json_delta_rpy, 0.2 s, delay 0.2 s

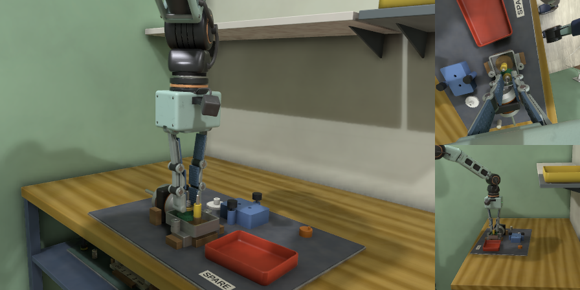R 500 177 73, 0 -1 -100, -100 2 0, 20. Base. Camera 95 -313 288, 68 71 -19, 72 -69 3

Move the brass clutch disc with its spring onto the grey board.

{"arm": {"position": {"x": 1.2, "y": 0.8, "z": 23.6}, "grip": 0.11}}
